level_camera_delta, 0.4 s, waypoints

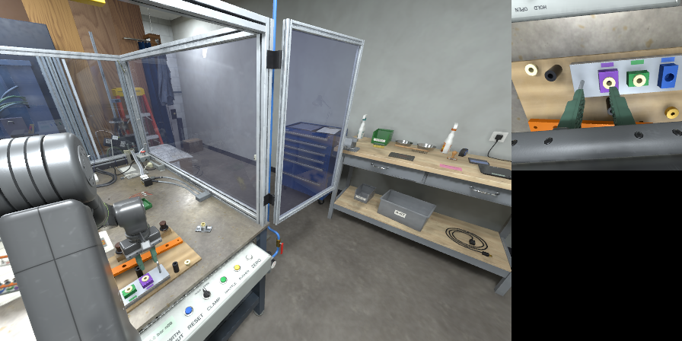R -383 585 484, 0 100 0, -67 0 -74, 32. Base. Camera 707, 0 42 91, 100 0 0

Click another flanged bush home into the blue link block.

R574519561500500499502 B500500500
